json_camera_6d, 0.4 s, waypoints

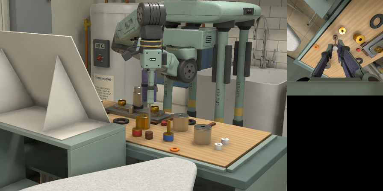R 18 5 1202, -1 98 22, -14 -22 97, 14. Camera 412, 2 -98 -22
{"arm": {"position": [0.018, 0.005, 1.202], "rotation": [-0.990, 0.017, -0.142, -0.142, -0.220, 0.965], "gripper": 0.014}}

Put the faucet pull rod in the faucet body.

{"arm": {"position": [0.011, -0.056, 1.220], "rotation": [-0.969, 0.042, -0.245, -0.248, -0.215, 0.945], "gripper": 0.008}}
